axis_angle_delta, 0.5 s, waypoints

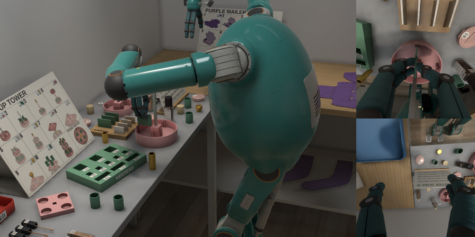R 335 -332 310, 0 -1 -100, 0 100 -1, 126, tips 0 -75 146, 12 74 147, -12 74 147. L 391 96 98, -18 6 -98, 0 -100 -6, 0, tips 0 8 144, 12 -7 146, -12 -7 146. Base. Camera -414 1702 914, 35 -84 -42, -93 -37 -4

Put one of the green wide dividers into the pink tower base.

right position: 0.1 0.0 -0.1; rotation: 0.85 -0.47 -0.23 0.4
left position: 0.0 0.0 -1.2; rotation: -0.88 0.47 -0.02 0.6; thumb: 0.0 -2.3 -1.4; index: 0.0 1.9 -0.9; middle: 0.0 1.8 -0.9
base: 0.0 0.0 0.0
